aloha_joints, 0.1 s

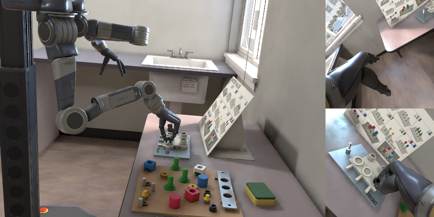R joints 41 19 -66 96 5 -67 21, 502 -107 57, 2 0 -100, 99 15 2, 5, tips 15 33 124, 15 61 125, 7 44 65, -10 41 58, -22 41 52. L joints 16 83 99 123 -54 -114 -136, 245 439 205, 0 0 -100, -100 0 0, 96, tips 15 12 123, 21 -106 124, 4 -106 125, -13 -107 122, -28 -104 102. Torso joints 577. Base. Camera 305 -1387 556, 12 95 -28, 99 -10 8
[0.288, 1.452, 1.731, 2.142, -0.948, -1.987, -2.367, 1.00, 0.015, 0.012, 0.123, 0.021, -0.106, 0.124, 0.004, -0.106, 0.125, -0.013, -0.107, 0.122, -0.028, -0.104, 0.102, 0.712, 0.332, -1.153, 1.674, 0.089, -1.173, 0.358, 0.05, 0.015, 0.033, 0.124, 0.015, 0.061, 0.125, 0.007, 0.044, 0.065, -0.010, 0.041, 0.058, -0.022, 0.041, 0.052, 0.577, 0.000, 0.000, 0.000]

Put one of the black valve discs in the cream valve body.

[0.288, 1.452, 1.731, 2.141, -0.948, -1.987, -2.367, 1.00, 0.015, 0.012, 0.123, 0.021, -0.106, 0.124, 0.004, -0.106, 0.125, -0.013, -0.107, 0.122, -0.028, -0.104, 0.102, 0.716, 0.323, -1.155, 1.665, 0.083, -1.160, 0.354, 0.00, 0.016, 0.040, 0.122, 0.016, 0.054, 0.123, 0.007, 0.044, 0.065, -0.010, 0.041, 0.058, -0.021, 0.041, 0.052, 0.577, 0.000, 0.000, 0.000]
